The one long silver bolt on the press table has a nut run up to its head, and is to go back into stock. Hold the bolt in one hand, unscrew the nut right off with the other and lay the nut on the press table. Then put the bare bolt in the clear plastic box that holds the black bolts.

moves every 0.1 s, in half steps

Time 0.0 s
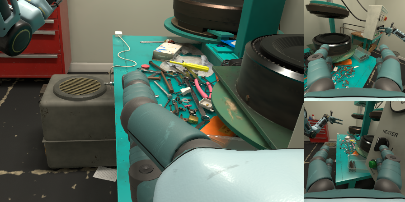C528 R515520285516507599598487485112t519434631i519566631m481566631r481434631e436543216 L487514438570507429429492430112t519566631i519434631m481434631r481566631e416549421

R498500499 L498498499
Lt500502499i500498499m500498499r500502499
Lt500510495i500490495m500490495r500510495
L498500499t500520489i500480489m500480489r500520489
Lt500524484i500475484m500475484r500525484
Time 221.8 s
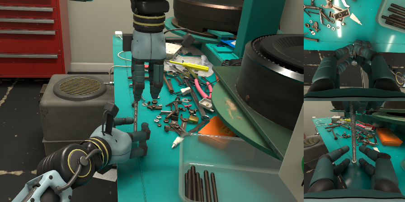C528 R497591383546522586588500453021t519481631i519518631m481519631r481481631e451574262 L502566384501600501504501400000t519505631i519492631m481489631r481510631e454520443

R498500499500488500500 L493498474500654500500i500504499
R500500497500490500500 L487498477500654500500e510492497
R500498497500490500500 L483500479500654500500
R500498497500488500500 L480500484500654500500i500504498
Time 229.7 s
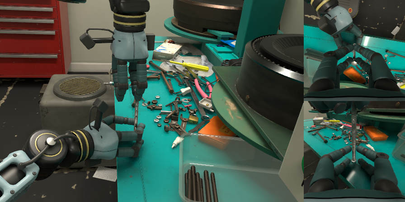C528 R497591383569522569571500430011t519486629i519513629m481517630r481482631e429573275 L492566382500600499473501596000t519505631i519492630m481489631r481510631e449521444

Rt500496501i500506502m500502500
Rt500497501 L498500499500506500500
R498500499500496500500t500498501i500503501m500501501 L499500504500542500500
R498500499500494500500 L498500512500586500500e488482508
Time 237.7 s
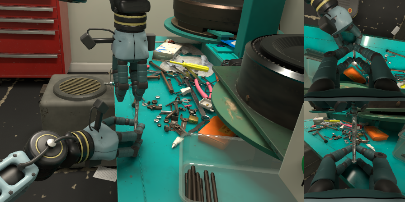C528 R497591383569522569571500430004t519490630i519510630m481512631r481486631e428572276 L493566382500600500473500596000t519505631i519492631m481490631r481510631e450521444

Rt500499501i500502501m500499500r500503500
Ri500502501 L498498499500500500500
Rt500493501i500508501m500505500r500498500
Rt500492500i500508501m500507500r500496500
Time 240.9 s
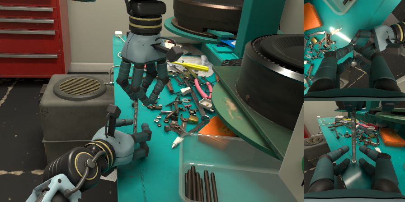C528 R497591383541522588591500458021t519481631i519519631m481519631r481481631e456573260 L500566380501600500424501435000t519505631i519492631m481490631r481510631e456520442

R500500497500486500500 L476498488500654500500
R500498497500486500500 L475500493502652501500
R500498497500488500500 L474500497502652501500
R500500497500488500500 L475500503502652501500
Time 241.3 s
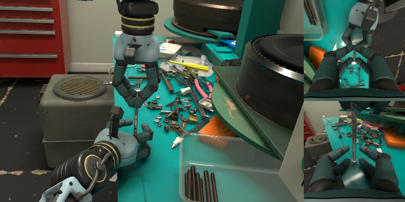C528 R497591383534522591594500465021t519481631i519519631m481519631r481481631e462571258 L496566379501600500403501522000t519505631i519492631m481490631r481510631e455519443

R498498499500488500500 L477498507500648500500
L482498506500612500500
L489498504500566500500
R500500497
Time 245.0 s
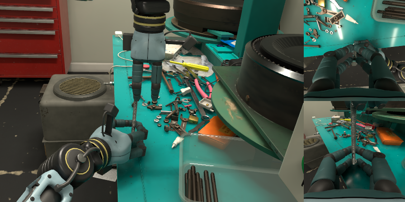C528 R497591383547523585587500451000t519493628i519504627m481512630r481488630e452574262 L502566384501600500508500400000t519505631i519492631m481490631r481510631e454519443

R498500499501512498500 L489500520500348500500
R498498499501512498500 L483498518500348500500
R498498499500514500500i500495497 L480498515500348500500
R497498498500514500500 L477498510500348500500
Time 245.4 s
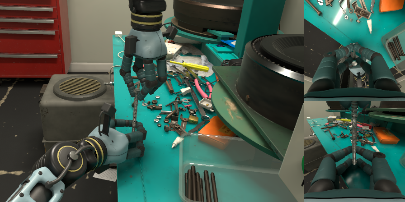C528 R497592383553522582584500446000t519493629i519505628m481512630r481488630e447575265 L500566387501600500579500439000t519505631i519492631m481490631r481510631e450519445

R497498498500514500500m500487494 L475498506500346500500
R497500498500512500500i500495498 L476498501499346502500
R498498499500512500500t500499500i500501500m500493497r500508497 L475498496499346502500
R497500500500512500500t500497501i500505502m500497499r500503499 L476498491499348502500e493492502
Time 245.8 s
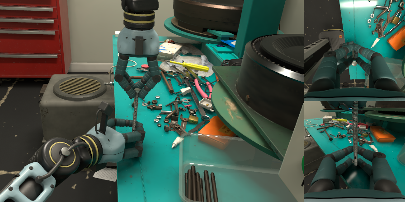C528 R497592383559522578580500440000t519493629i519505628m481513630r481488630e441575268 L496566388500600500599500517000t519505631i519492631m481490631r481510631e447519446

R497498500500512500500t500497501 L477500487499348502500
R497500498500512500500t500501500i500499500m500493497r500507497 L480498484500348500500
R497500498500512500500t500505498i500492496m500486494r500513494 L483498479500346500500
R497498498501512498500t500507497i500490495m500484493r500515493 L489498476500346500500
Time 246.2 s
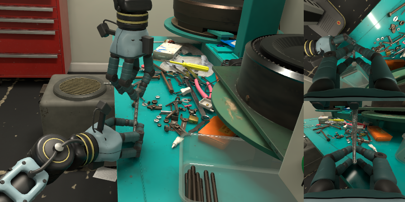C528 R497592383563523574576500435000t519492629i519507628m481513630r481488630e436574271 L493566386500600500554500584000t519505631i519492631m481490631r481510631e447518446

R497498500501514498500t500505498 L493498474499346502500
R498498499501512498500i500495498 L496498476499360502500
L498498483499402502500
R497498498500504500500m500486494 L499496489500446500500
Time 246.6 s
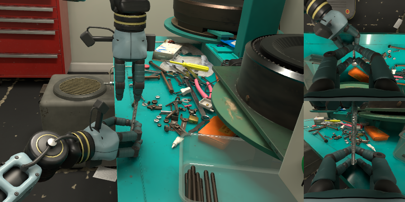C528 R497592383568522570572500430000t519494628i519503626m481512630r481488630e432574273 L492566383500600500482500598000t519505631i519492631m481490631r481510631e449521445

R498498499t500502499r500514494 L499492494
Ri500497499 L498490496
Rm500487495r500513495 Li500504498
Rt500502499i500497499
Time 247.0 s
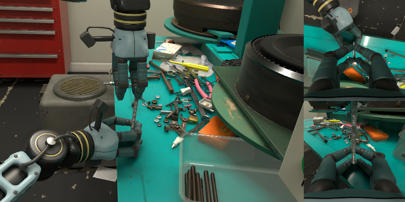C528 R497592384569522569571500430000t519494628i519504627m481512630r481488630e432573274 L492565382500600500472500596000t519505631i519492631m481490631r481510631e450521445

hold
Ri500497499r500512495
Rt500502499m500488495
Ri500498499
Rt500501499 L498494499500508500500
L499480504501534498500
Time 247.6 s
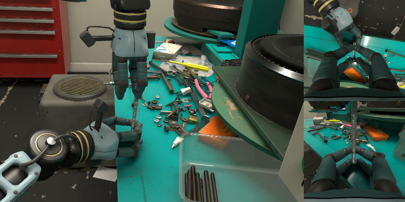C528 R497592384569522569571500430000t519493628i519504627m481513630r481488630e432573274 L492565382500600500473500596000t519505631i519492630m481490631r481510631e450521445

Rt500502499 L499464507501562498500
Rt500503499i500496498m500486494r500514494 L501450511501592498500
Rt500504499i500495498m500485494 L505446509501610498500i500503499
L511448509501622498500
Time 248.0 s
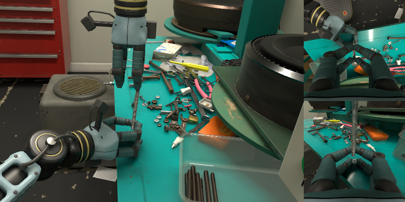C528 R497592384569522569571500430000t519493628i519504627m481512630r481488630e432573274 L493559384500600500514500599000t519505631i519492630m481490631r481510631e450518445

L516452505502626501500
R500502497t500503499i500496498m500487494r500513494 L520454503502628501500
Rt500495503i500507504m500499501r500500501 L523458500503628500500e525488492
R500504497 L530462491503628500500e536482487
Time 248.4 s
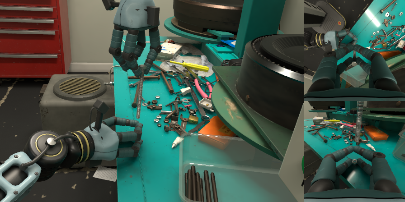C528 R497592383569522569571500430000t519493629i519505628m481512631r481488630e432573274 L495552385500600500568500574000t519505631i519492630m481490631r481510631e453517444

R497504498i500506503 L539470477507626498500e552474480
Rt500499500r500502500 L551478462510626497500e567464471
Rm500497499e506502499 L561484449512626497500e577462461
Rr500503499 L566488443514626496500e577456454
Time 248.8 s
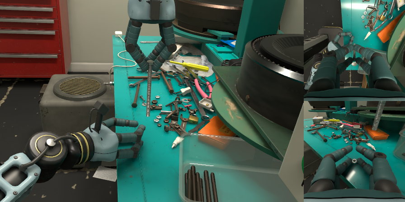C528 R497592383569522569571500430006t519489631i519511631m481513632r481487632e432573274 L503548381501600503600498505000t519505631i519492630m481490631r481510631e462512440

Rm500496499 L549492455511596496500e555466467
R498498499r500504499
Rm500496498 L510496487
Rr500504498 L501498496
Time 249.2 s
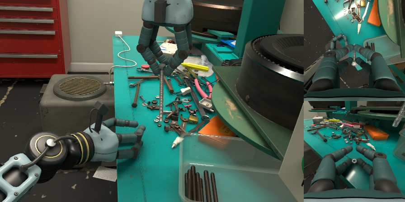C528 R497593383569522569571500430006t519489631i519511631m481513632r481487632e433574274 L510547376505600507594498465000t519505631i519492631m481490631r481510631e469508436

Rm500496498r500505498
hold
Rm500495498r500505498
hold
Rt500492500i500507500m500502498r500498498
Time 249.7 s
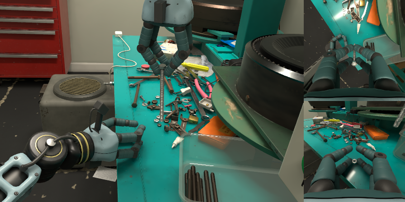C528 R497592383569522569571500430006t519489631i519511631m481513631r481487632e433574274 L510547375505600507593498464000t519505631i519492631m481490631r481510631e469508436

R498500499t500490500i500510500m500506498r500494498 Li500504499
Rm500507499r500493498
Rm500507500r500493500
Rm500504501r500496501
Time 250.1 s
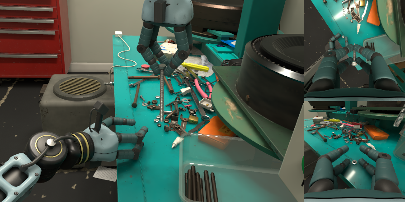C528 R497593384569522569571500430025t519479631i519520631m481519630r481481630e433574274 L510547375505600507593497464000t519505631i519492631m481490631r481510631e469508436

Li500504498
Rm500501501r500499501 L501498496500504500500
L512496484503520500500
L527496470505540497500
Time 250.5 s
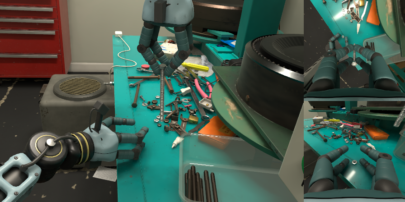C528 R497593384569522569571500430026t519479631i519521631m481521631r481479631e433574274 L511547375505600507592498462000t519505631i519492631m481490631r481510631e470508435

L541496456508560496500e539476464
R497496495500498500500 L550496447509574495500
R488478480499492502500 L553494443511582493500i500503499
R479460463496484505500 L556494440510586490500
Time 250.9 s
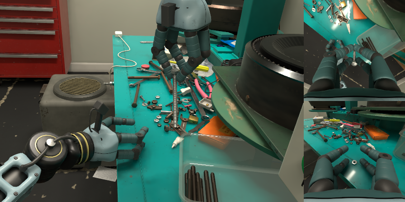C528 R496592383568522570572500430026t519479631i519521631m481521631r481479631e433573273 L518546368510599509573499432000t519505631i519492631m481490631r481510631e477505429

R474448443493472505500e555512403 L559494432512584482500
R471446431493462505500e592506379 L563496425511582473500
R470452425492456504500e614492371 L564500420512580466500
R473458428492456504500e619476377 L565500419510576462500
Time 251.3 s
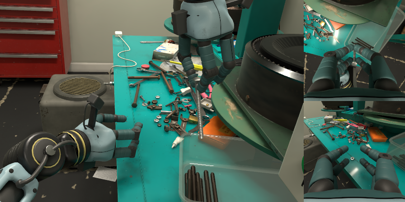C528 R493585375557526578581500441026t519479631i519521631m481521631r481479631e443575256 L527546359522597508541498409000t519505631i519492631m481490631r481510631e483504422

R477464436493462505500e606464396 L560500425508570461500
R481470447495468503500 L554500433506562464500
R487480464 L545498444505554468500
L533498455503544474500
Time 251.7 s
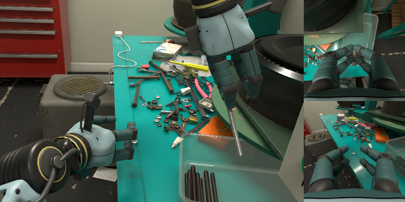C528 R489579365539530587591500459026t519479631i519521631m481521631r481479631e457570242 L538546346543590500501499400000t519505631i519492631m481490631r481510631e486504417

R496496492499496502500 L521498471501528483500
hold
L502500494499506494500
hold
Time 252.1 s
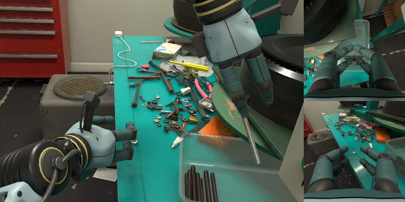C528 R489579364537531588592500461026t519479631i519521631m481521631r481479631e459569240 L541546343549587495489500401000t519505631i519492631m481490631r481510631e486505416

hold
L498498499
hold
hold
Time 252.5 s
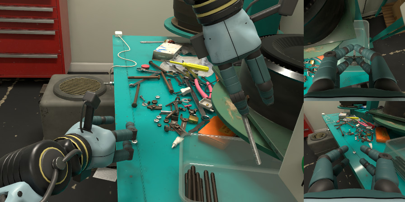C528 R489579364537531587592500461026t519479631i519521631m481521631r481479631e459569240 L541546342550586494488500401000t519505631i519492631m481490631r481510631e486505417

hold
hold
hold
hold
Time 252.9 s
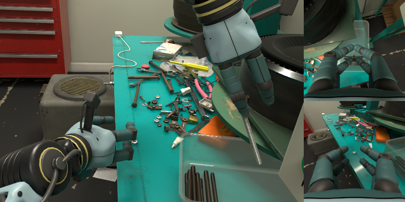C528 R489579364537531587592500461026t519479631i519521631m481521631r481479631e459569240 L541546342550586494488500401000t519505631i519492631m481490631r481510631e486505417

hold
hold
hold
hold
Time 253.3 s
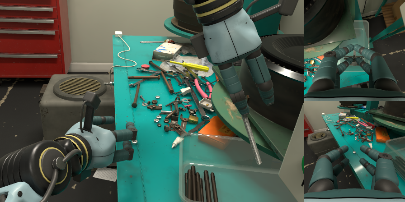C528 R489579364537531587592500461026t519479631i519521631m481521631r481479631e459569240 L541546342550586494488500401000t519505631i519492631m481490631r481510631e486505417

hold
hold
hold
hold
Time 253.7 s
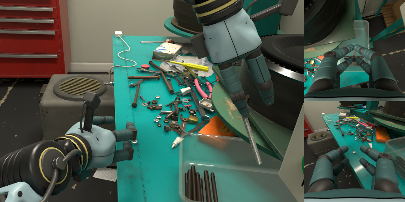C528 R489579364537531587592500461026t519479631i519521631m481521631r481479631e459569240 L541546342550586494488500401000t519505631i519492631m481490631r481510631e486505417

hold
L510524500
L522550497498500499500
L530574498
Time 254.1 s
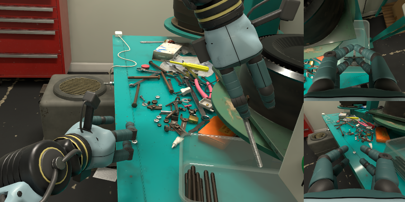C528 R489579364537531587592500461026t519479631i519521631m481521631r481479631e459569240 L542549342550586494488500401000t519505631i519492631m481490631r481510631e487506416

L531584497
L520584498500500497500
L508576499
L489562501
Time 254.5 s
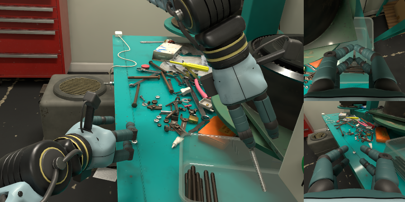C528 R489579364537531587592500461026t519479631i519521631m481521631r481479631e459569240 L547562342551586494488500401000t519505631i519492631m481490631r481510631e487512415

L472550503
L456540503
L448536504
L445538505
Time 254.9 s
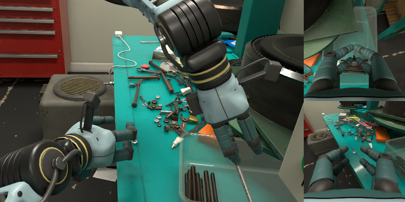C528 R489579364537531587592500461026t519479631i519521631m481521631r481479631e459569240 L542570343551586494488500401000t519505631i519492631m481490631r481510631e486516417

L449540506e489512514
L458544505
L472546503
L492552501500500503500
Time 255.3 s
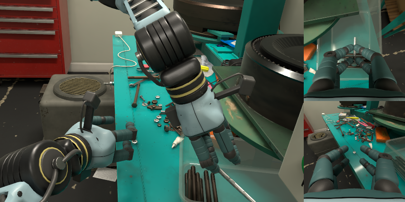C528 R489579364537531587592500461026t519479631i519521631m481521631r481479631e459569240 L535576343551586494488500401000t519505631i519492631m481490631r481510631e484518419

L512554497499500504500
L535556495501500506500
L549554493501500506500
L555548492501500506500
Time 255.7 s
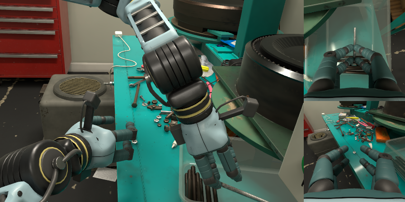C528 R489579364537531587592500461026t519479631i519521631m481521631r481479631e459569240 L538584343549587494488500401000t519505631i519492631m481490631r481510631e485522416

L552540493501500506500
L538530494
L527522496
L515514497
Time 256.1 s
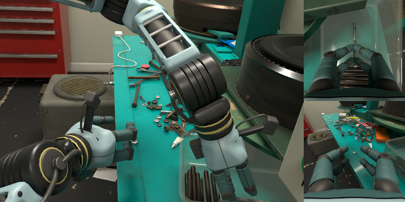C528 R489579364537531587592500461026t519479631i519521631m481521631r481479631e459569240 L545591342546588494488500401000t519505631i519492631m481493630r481507630e487524411

L508508499
hold
hold
hold
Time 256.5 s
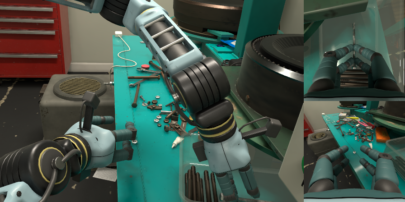C528 R489579364537531587592500461026t519479631i519521631m481521631r481479631e459569240 L547592342546588494488500401000t519505631i519492631m481494630r481506629e487524411

L497480500t500499499m500501500
L492456501t500505500i500497500m500494501r500506501
L485424503500500497500t500517501i500485501m500483502r500517502
R497498500 L475400503499500494500t500524501i500478501m500477502r500524502
